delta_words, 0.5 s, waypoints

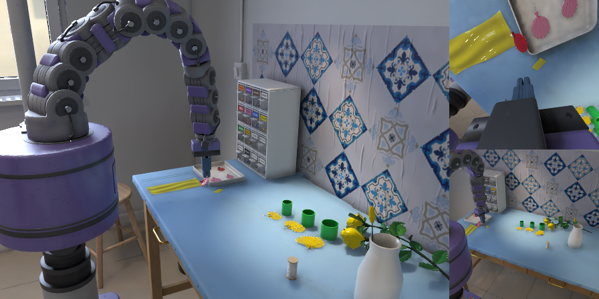R -65 521 1281, 1 100 1, 98 -1 22, 2. Base. Camera 601, 0 32 95, 100 0 0

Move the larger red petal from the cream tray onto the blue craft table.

R left 5 up 1 away 15 ccw 4 open 24 B500500500
